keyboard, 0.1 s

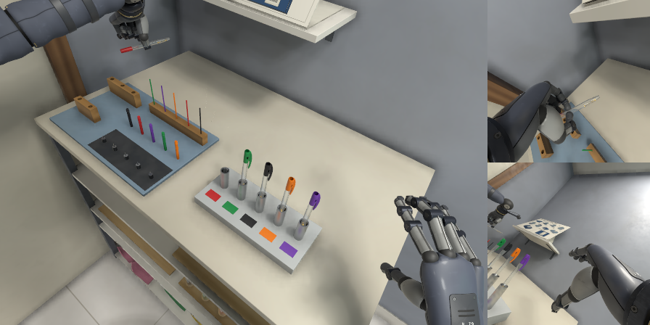R 257 373 216, -6 42 90, -3 -91 42, 96, tips 15 -12 123, 21 106 124, 4 106 125, -13 107 122, -28 104 102. L -238 376 761, 11 99 11, 55 3 -83, 0, tips 18 -36 106, 19 -53 108, 7 -45 64, -10 -42 58, -22 -41 52. Base. Camera 553, 6 72 69, 100 -8 0

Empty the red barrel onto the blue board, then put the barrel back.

L> a5 f18 w7 q1
